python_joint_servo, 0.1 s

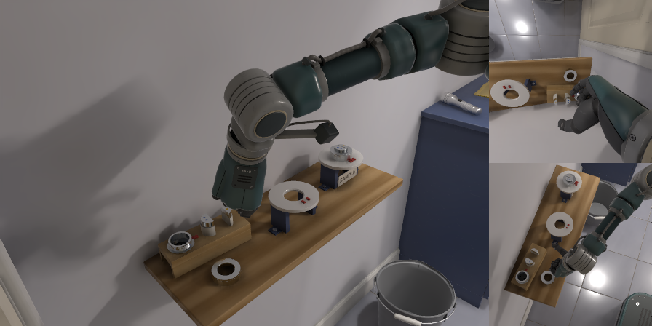R joints 108 13 -106 89 83 -76 -63, 605 24 203, 74 -42 -52, -31 48 -82, 40, tips 15 9 124, 15 84 125, 6 44 75, -10 40 66, -21 39 60. Torso joints 712. Camera 153 361 573, 69 -52 -50, -63 -77 -7
arm.servo_j([1.882, 0.229, -1.847, 1.551, 1.454, -1.321, -1.094])
arm.gripper.move(0.040)
arm.move_thumb(0.015, 0.009, 0.124)
arm.move_index(0.015, 0.084, 0.125)
arm.move_middle(0.006, 0.044, 0.075)
arm.move_ring(-0.010, 0.040, 0.066)
arm.move_little(-0.021, 0.039, 0.060)
torso.move(0.712)

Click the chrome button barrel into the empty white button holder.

arm.servo_j([1.817, 0.213, -1.791, 1.435, 1.455, -1.213, -0.860])
arm.move_index(0.016, 0.084, 0.125)
arm.move_ring(-0.010, 0.040, 0.067)
arm.move_little(-0.021, 0.040, 0.059)
torso.move(0.713)
